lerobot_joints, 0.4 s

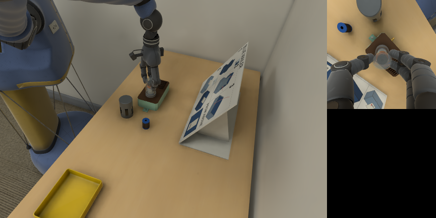R joints -32 129 37 128 -68 23 50, 585 -364 116, 0 0 -100, -26 97 0, 36, tips 0 -30 176, 15 29 178, -15 29 178. Torso joints 499. Base. Camera 524 -1115 686, 12 71 -69, 99 -12 5
{"j1.pos": -31.7, "j2.pos": 129.2, "j3.pos": 36.6, "j4.pos": 127.9, "j5.pos": -67.6, "j6.pos": 23.5, "j7.pos": 50.2, "grip.pos": 24, "thumb_x.pos": 0.0, "thumb_y.pos": -29.6, "thumb_z.pos": 175.7, "index_x.pos": 15.2, "index_y.pos": 28.7, "index_z.pos": 177.5, "middle_x.pos": -15.2, "middle_y.pos": 29.3, "middle_z.pos": 177.6, "t1.pos": 498.9, "forward.pos": 0.0, "left.pos": 0.0, "turn_left.pos": 0.0}

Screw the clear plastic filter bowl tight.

{"j1.pos": -32.5, "j2.pos": 128.5, "j3.pos": 38.0, "j4.pos": 127.8, "j5.pos": -68.8, "j6.pos": 23.6, "j7.pos": 94.2, "grip.pos": 14, "thumb_x.pos": 0.0, "thumb_y.pos": -13.6, "thumb_z.pos": 170.7, "index_x.pos": 15.2, "index_y.pos": 17.3, "index_z.pos": 174.5, "middle_x.pos": -15.2, "middle_y.pos": 16.1, "middle_z.pos": 173.8, "t1.pos": 498.5, "forward.pos": 0.1, "left.pos": 0.1, "turn_left.pos": 0.0}
